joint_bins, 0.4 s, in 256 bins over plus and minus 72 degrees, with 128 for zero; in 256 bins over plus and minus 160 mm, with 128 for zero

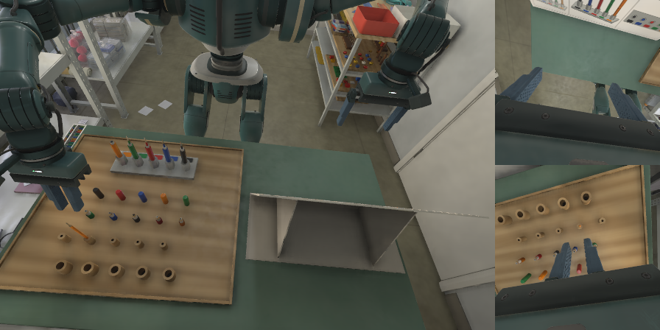R joints 94 33 -98 64 -93 73 -148, 646 -245 957, 28 0 -96, 1 -100 0, 22. L joints -18 117 18 107 114 -81 24, 393 396 1043, 0 0 -100, 0 -100 0, 110. Torso joints 380. Base. Camera 842 98 1420, -60 3 -80, -7 99 9

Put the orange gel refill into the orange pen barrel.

126 119 130 107 131 127 116 52 128 128 128 128 128 128 128 255 128 128 128 128
